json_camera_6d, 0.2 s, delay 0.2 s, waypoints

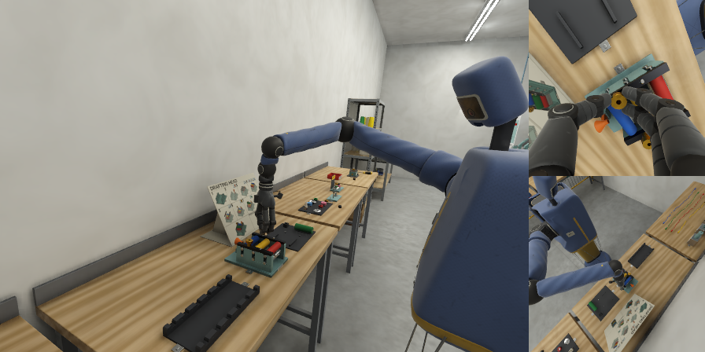R -4 227 1166, -6 98 21, 42 21 -88, 15, tips 0 -19 176, 15 18 177, -15 19 178. Base. Camera 1455, 5 -98 -21
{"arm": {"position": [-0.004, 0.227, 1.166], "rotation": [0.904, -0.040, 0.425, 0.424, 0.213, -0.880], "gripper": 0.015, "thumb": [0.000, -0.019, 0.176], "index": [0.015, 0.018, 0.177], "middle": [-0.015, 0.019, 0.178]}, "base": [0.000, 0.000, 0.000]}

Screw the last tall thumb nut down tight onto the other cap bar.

{"arm": {"position": [-0.003, 0.227, 1.166], "rotation": [0.937, 0.125, -0.327, -0.346, 0.185, -0.920], "gripper": 0.001, "thumb": [0.000, 0.004, 0.166], "index": [0.015, 0.004, 0.172], "middle": [-0.015, -0.001, 0.170]}, "base": [0.000, 0.001, 0.000]}
